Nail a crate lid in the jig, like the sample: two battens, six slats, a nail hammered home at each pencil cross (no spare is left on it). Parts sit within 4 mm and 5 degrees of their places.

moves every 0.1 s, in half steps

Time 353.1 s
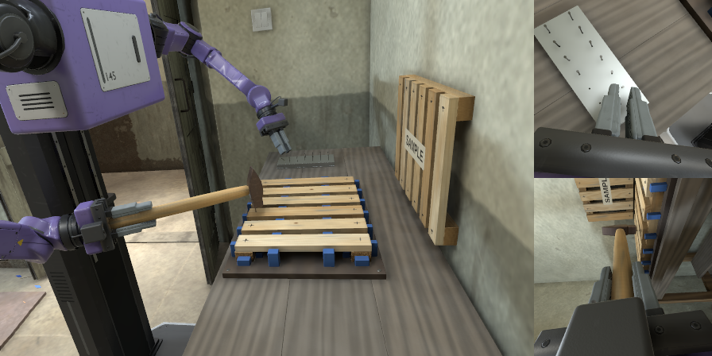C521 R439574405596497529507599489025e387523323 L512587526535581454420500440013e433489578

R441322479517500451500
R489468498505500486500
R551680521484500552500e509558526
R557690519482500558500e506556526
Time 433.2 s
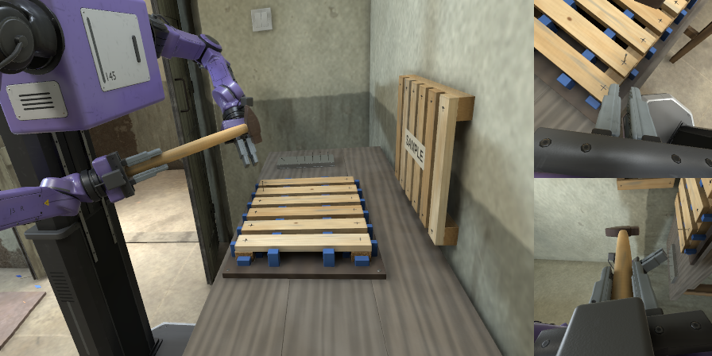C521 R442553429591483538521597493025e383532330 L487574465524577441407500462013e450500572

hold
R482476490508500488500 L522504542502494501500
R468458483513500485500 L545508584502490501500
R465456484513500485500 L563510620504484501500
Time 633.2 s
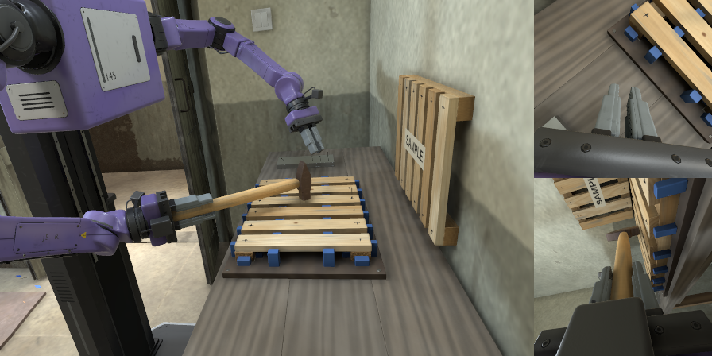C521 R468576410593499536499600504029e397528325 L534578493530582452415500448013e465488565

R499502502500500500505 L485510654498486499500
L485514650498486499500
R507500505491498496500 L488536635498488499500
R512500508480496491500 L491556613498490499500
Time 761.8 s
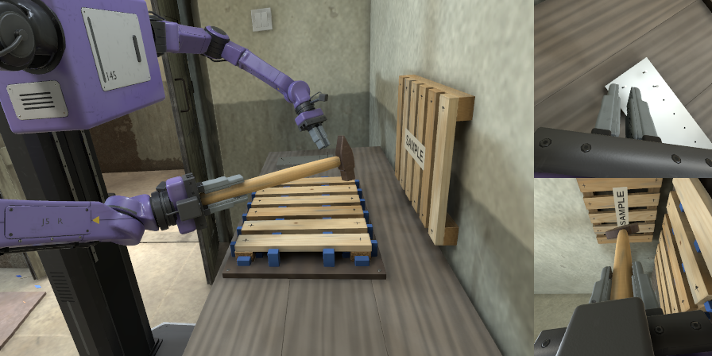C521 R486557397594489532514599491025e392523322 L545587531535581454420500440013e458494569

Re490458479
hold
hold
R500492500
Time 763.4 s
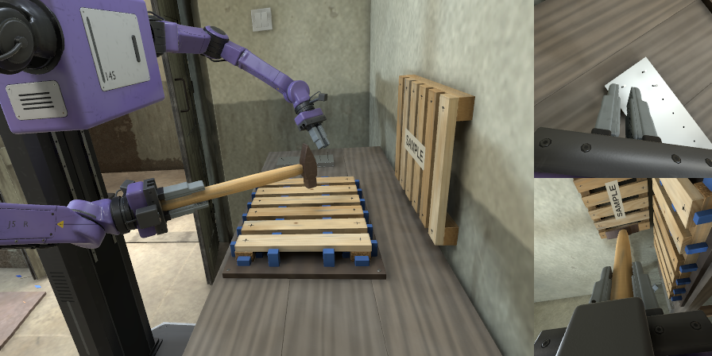C521 R467566401595496529502600506025e387520321 L545587531535581454420500440013e458494569

R467586509509500508500e479540527
R485556504
hold
R497508501500500500510
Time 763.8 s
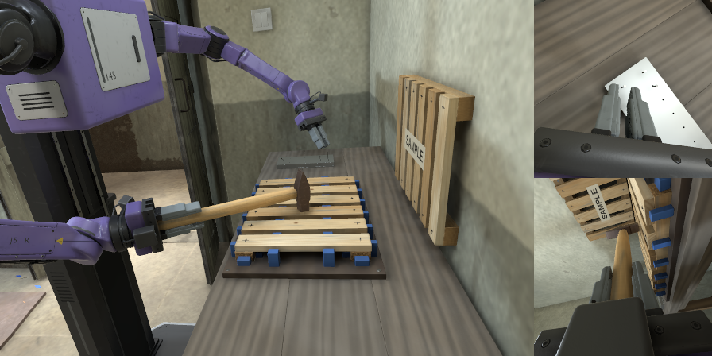C521 R464576401596500530498600508025e384524325 L545587531535582454420500440013e458494569

R499500502500500500505
hold
hold
R501500498498500499500
R506500502486500495500
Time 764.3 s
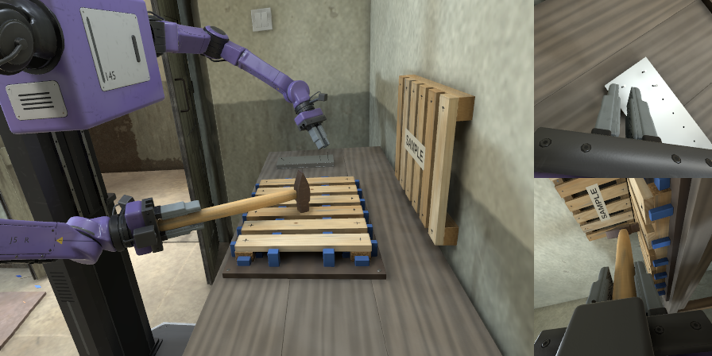C521 R464576402596500530498600508030e384525325 L545587531535581454420500440013e458494569

R512500503474500492500
R519500508465500488500
R522500507463500487500
R515500506472500491500
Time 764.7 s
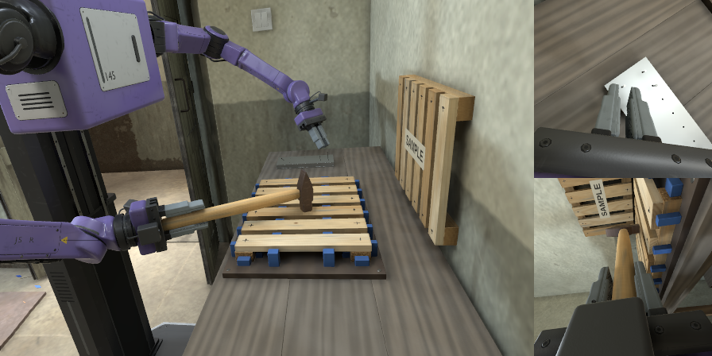C521 R466576402596499530503600492030e385526325 L545587531535581454420500440013e458494569

hold
hold
hold
R503500499498500499500
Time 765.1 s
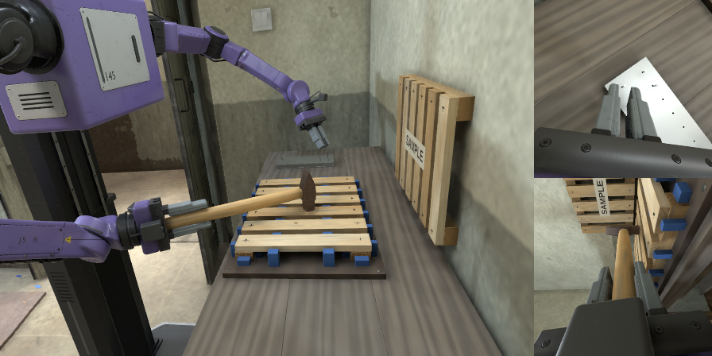C521 R467576403595499530505599486030e385526325 L545587531535581454420500440013e458494569

R503500499500500500470
hold
R500498500500500500500
hold
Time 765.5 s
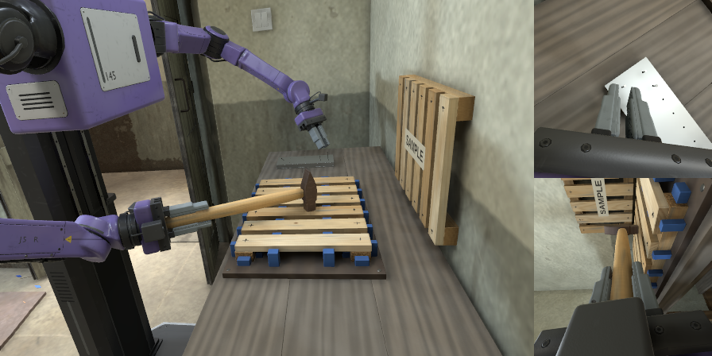C521 R468576403595501530504599485025e385526325 L545587531535581454420500440013e458494569

hold
hold
R500492500
R500462500
R500432500
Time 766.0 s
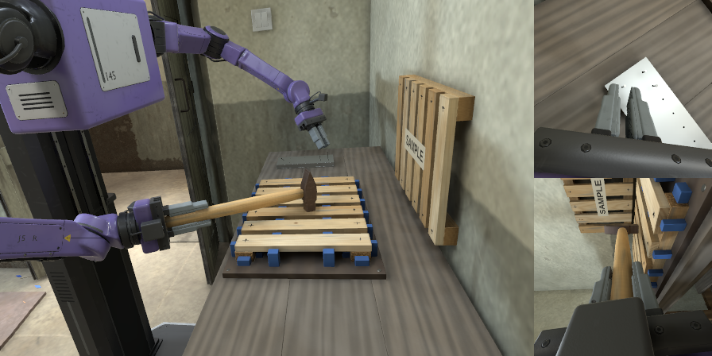C521 R468575403595502530503599485025e385525325 L545587531535581454420500440013e458494569

R500432500
R499452502
hold
hold
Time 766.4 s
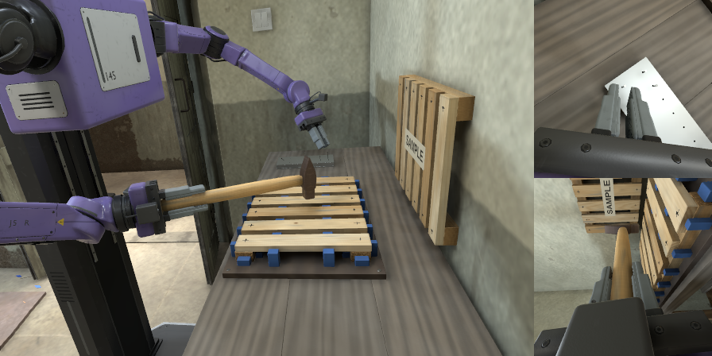C521 R467567403595502530503599485025e386521322 L545587531535581454420500440013e458494569

hold
hold
R530464489506498485500
R559430477511496476500
R586402466515494467500
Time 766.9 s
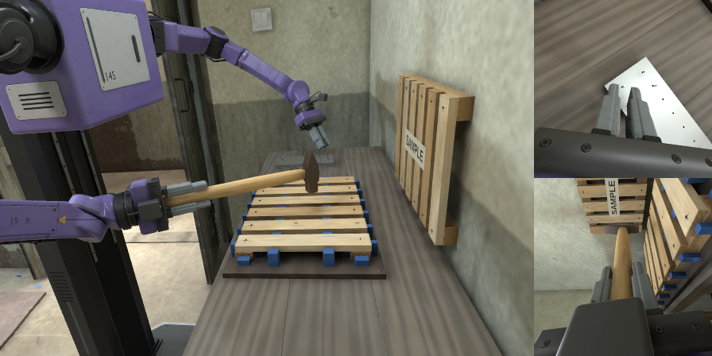C521 R471563402595498531507599486025e387519321 L545587531535581454420500440013e458494569

R589398466516494465500e525488488
R566422475514496473500
R542472488506498487500
R555598508494502527500
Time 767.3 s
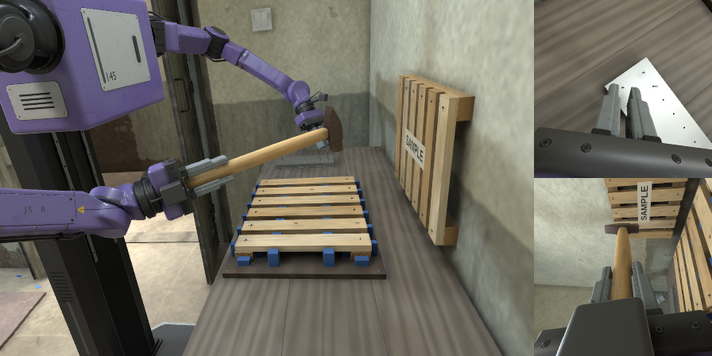C521 R483551397593484533520598494025e391517319 L546587531535582454420500440013e458494569

R584726526478502567500
R567696526482502558500e523592552
R504514505502498501500e497510508
R435336482518498449500e473426462
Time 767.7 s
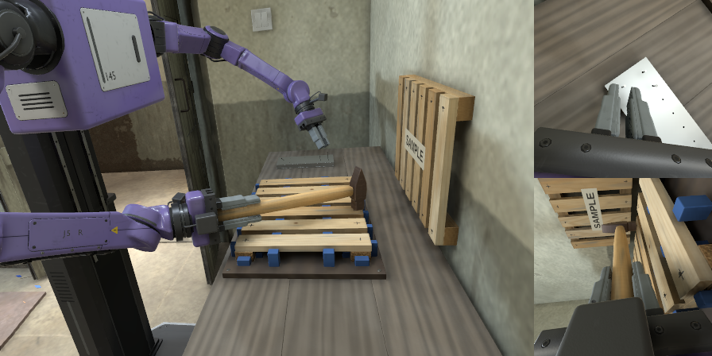C521 R493574400595505532499599487025e394530326 L546587531535582454420500440013e458494569

R422308476517498446500
R451372491513498456500
R515550513498498511500
R574702526482500562500
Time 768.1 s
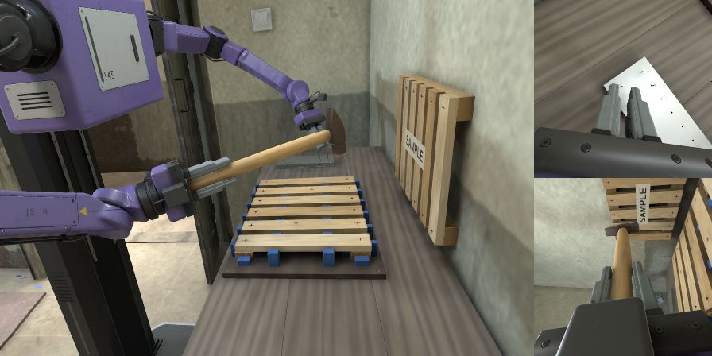C521 R484554397594487532517598492025e391519320 L545586531535581454420500440013e458494569

R573700528482500562500e523592552
R510528507499500504500e498520511
R438344484516498448500e477434463
R420308475517498446500e473406448 L497498501
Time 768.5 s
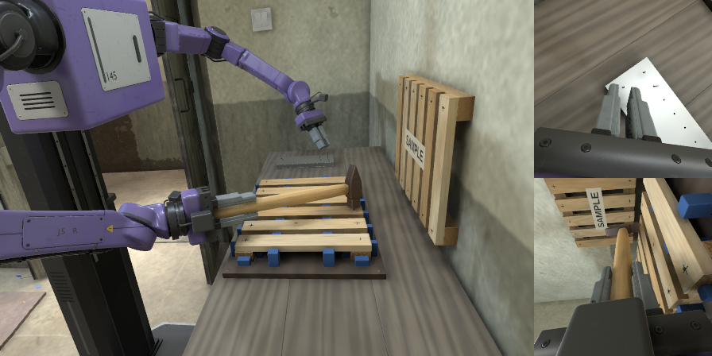C521 R490568399595503532501599487026e392526323 L546587531535582454420500440013e458494569

R444346486516496448500
R472430498
R493474500
hold
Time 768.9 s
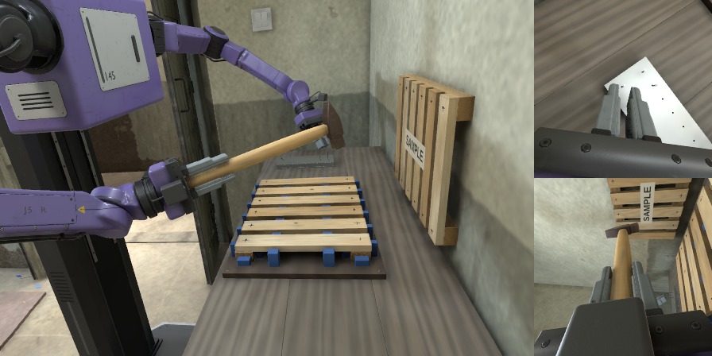C521 R483550397593482533521598494025e390517319 L545587531535581454420500440013e458494569

hold
hold
hold
R500496500503500492500
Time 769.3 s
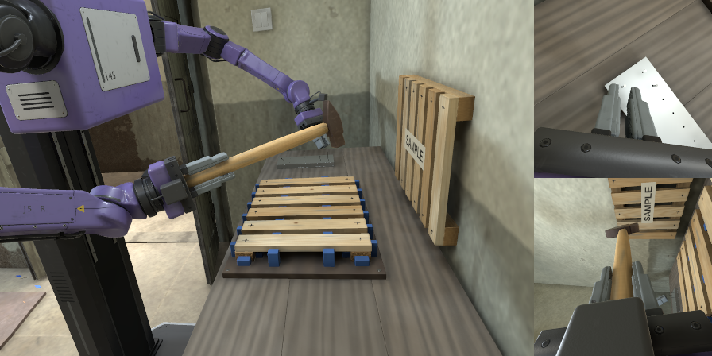C521 R483549397593482533521598494025e390517319 L545587531535581454420500440013e458494569

R497500501503502495500
R470522494508506503500e496496495
R435550485511510515500
R405574476516512523500
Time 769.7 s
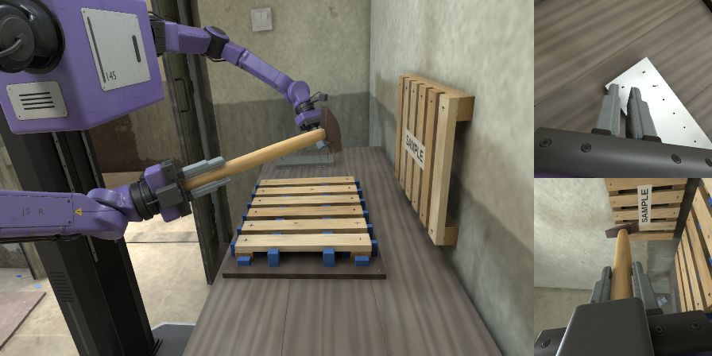C521 R479553396594484530518598496025e390517319 L546587531535582454420500440013e458494569

R393586476518514527500
R405600479515512525500
R428610485512510518500
R458592491
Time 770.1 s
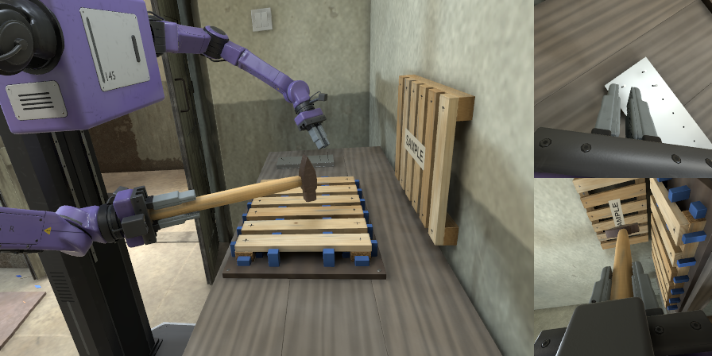C521 R464568392598497522503600503025e386517320 L545587531535581454420500440013e458494569

R479562495
hold
R497510501499500502510
R499502502500500500505
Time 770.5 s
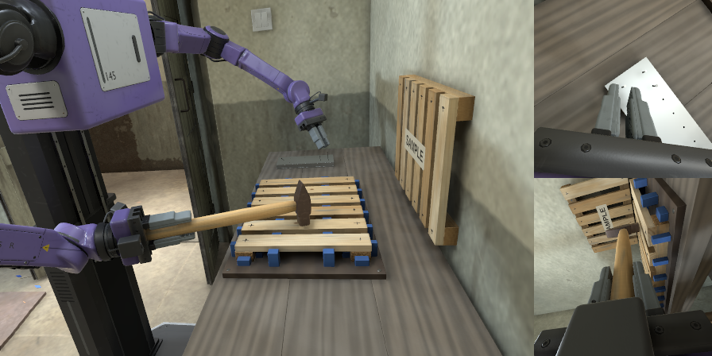C521 R462575392598499521500600504035e385520322 L545587531535581454420500440013e458494569

hold
R504500501489500498500
R511500502479500495500
R515500503471500492500
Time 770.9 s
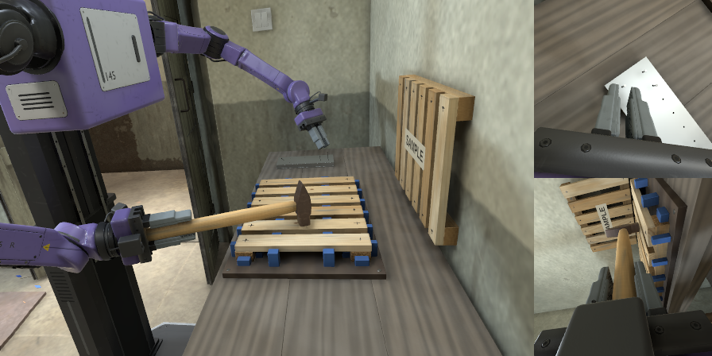C521 R462576392598500521500600500030e385520322 L545587531535581454420500440013e458494569

R517500504468500493500e499508504
R513500502475500495500e498506503
hold
hold
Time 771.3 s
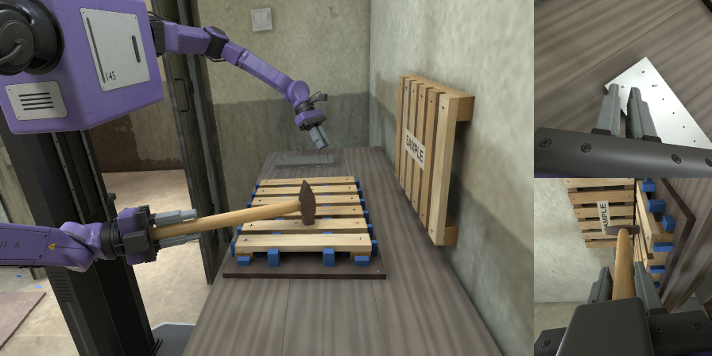C521 R464576392598500521504599486030e385521322 L545587531535581454420500440013e458495569

R502498501
hold
R502498501500500500470
hold
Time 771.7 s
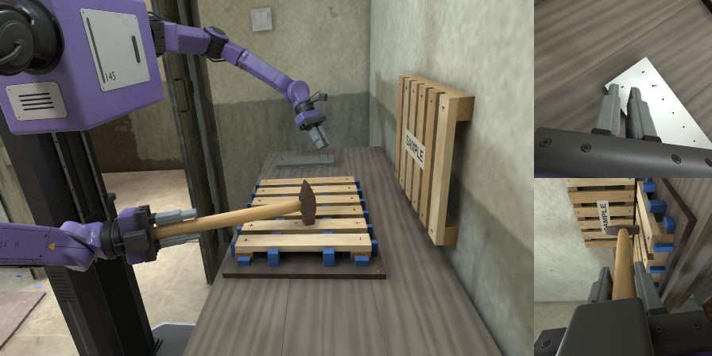C521 R464576393598500521503599485025e385521322 L545587531535581454420500440013e458495569

hold
hold
hold
hold
R500494500
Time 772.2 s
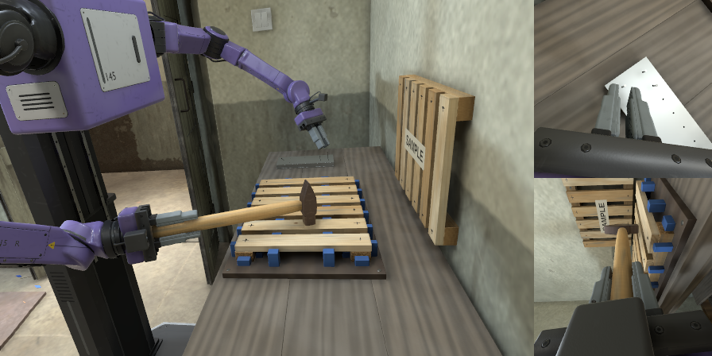C521 R465576393598501521503599485025e385521322 L545587531535581454420500440013e458495569

R500466500
R500436500
R500432500
R500450500
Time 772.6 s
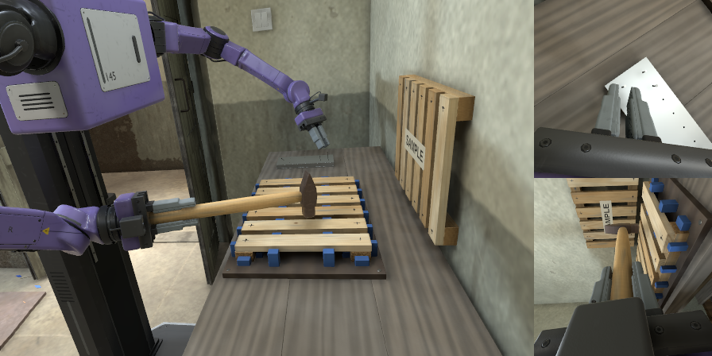C521 R465568393598503521501599484025e386516320 L545587531535581454420500440013e458495569

hold
R500488500
hold
hold
hold
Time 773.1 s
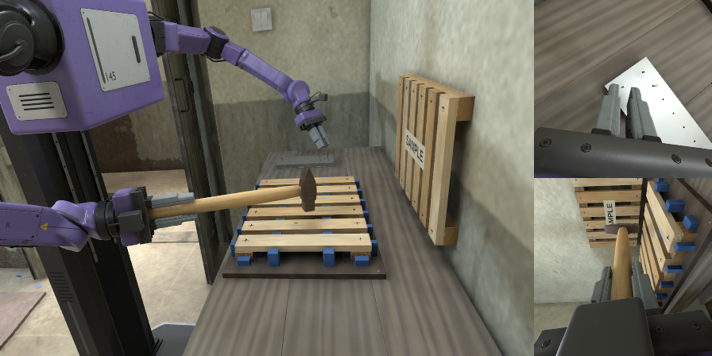C521 R465566392598502521501599484025e386515319 L545587531535582454420500440013e458495569

L503518492505500503500
L505534486510500507500
L505540486510500507500
L503532492
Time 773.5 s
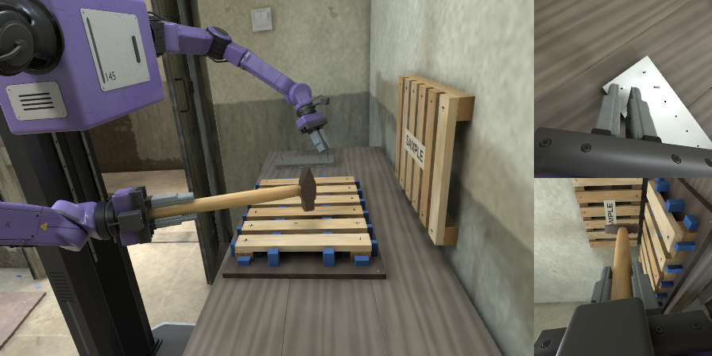C521 R464566393598502521501599484025e386515319 L546591530533584457420500440013e461495567

hold
hold
hold
hold
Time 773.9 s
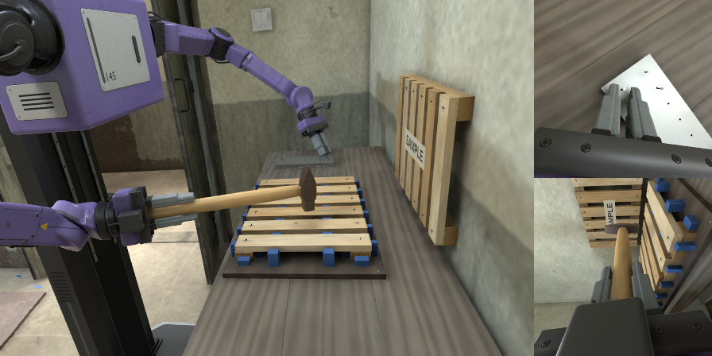C521 R464566393598502521501599484025e386515319 L546593530532585458420500440013e462496566

L500500500500500500495
hold
L498500499500500500497
L498500499500500500497
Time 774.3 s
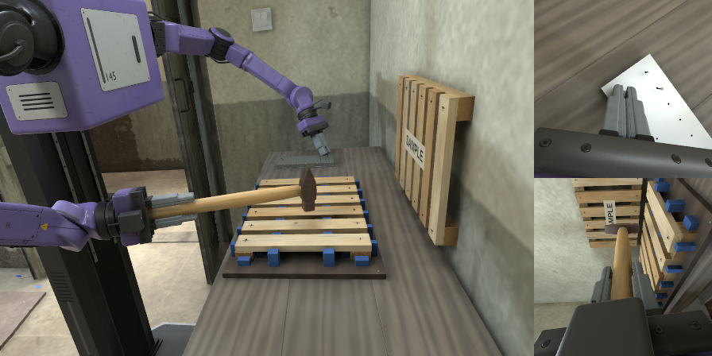C521 R465566392598502521501599484025e386515319 L546593530532585458420500440004e462496566

hold
hold
hold
L500500500500500500497
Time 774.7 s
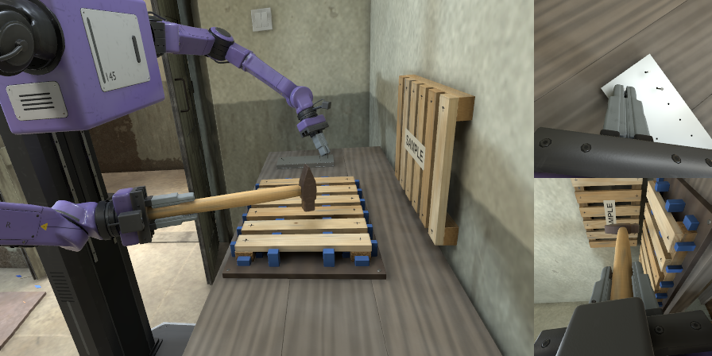C521 R465566393598502521501599484025e386515319 L546593529532585458420500440002e462496566

hold
hold
R533490486502498489500 L500494500490500493504
R569484474503498485500 L502486501480500486500
